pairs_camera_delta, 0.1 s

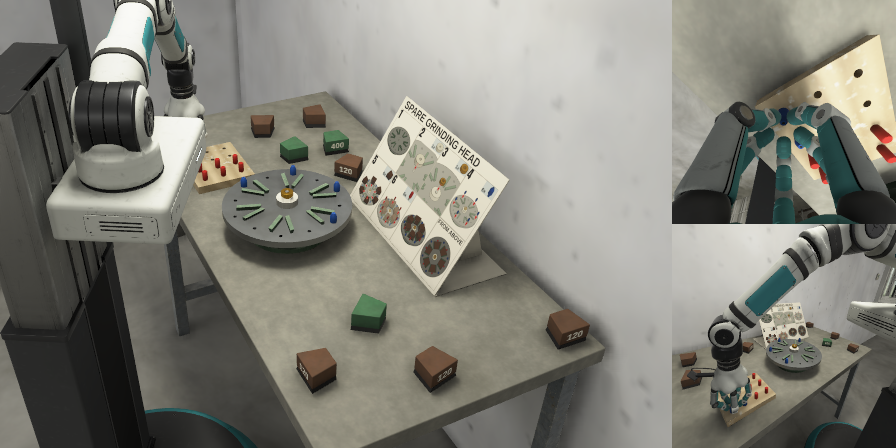R -401 -216 2039, -2 81 58, 52 50 -69, 23, tips 0 -19 147, 19 -6 147, 11 16 147, -12 16 147, -19 -6 146. Base. Camera 1082, 2 -81 -58

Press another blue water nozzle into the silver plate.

position x=-2 y=+13 z=+13 rotation rx=+0.2 ry=-0.4 rz=+0.2 grip=+1 thumb thumb_x=+0 thumb_y=+0 thumb_z=-1 index index_x=+1 index_y=+0 index_z=+0 middle middle_x=+0 middle_y=+0 middle_z=+0 ring ring_x=+0 ring_y=+1 ring_z=-1 little little_x=-1 little_y=-1 little_z=+1 | base forward=+0 left=+0 turn_left=+0.0
